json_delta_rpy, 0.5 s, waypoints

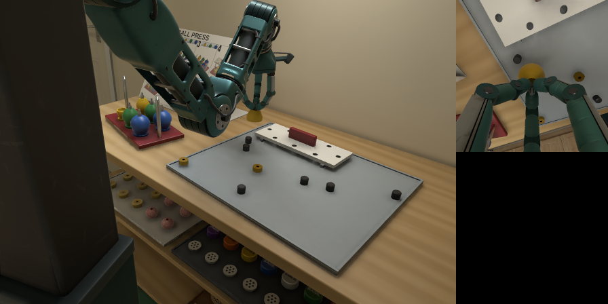R 561 -93 144, 0 0 -100, -98 -19 0, 6, tips 0 -11 152, 9 5 152, -10 6 152. Base. Camera -317 -308 468, 84 28 -47, 33 -94 3

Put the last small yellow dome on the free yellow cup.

{"arm": {"position": {"x": 6.0, "y": 129.7, "z": 11.1}, "rotation": {"roll": 0.1, "pitch": 0.2, "yaw": 15.5}, "grip": 0.00, "thumb": {"thumb_x": 0.0, "thumb_y": 9.1, "thumb_z": -5.0}, "index": {"index_x": -13.0, "index_y": -7.0, "index_z": -8.0}, "middle": {"middle_x": 12.1, "middle_y": -7.0, "middle_z": -7.0}}, "base": {"forward": -0.1, "left": 0.0, "turn_left": 0.0}}
